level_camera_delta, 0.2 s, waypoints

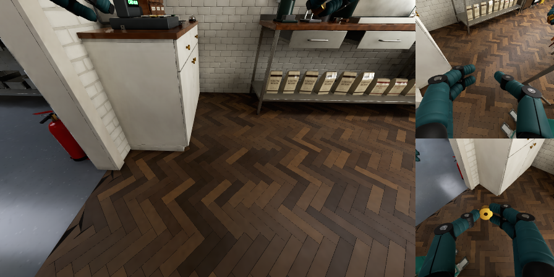R 160 -13 280, -54 62 57, 73 0 69, 15, tips 0 -17 145, 12 16 146, -12 16 146. L -155 -8 272, 55 60 58, 73 -1 -68, 33, tips 0 26 145, 12 -25 146, -12 -24 146. Base. Head 0 40. Camera 1048, 0 65 76, 100 0 0

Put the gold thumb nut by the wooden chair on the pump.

R500500498500500500486t500511496i500491497m500491497 L500499498500500500500 B520502489
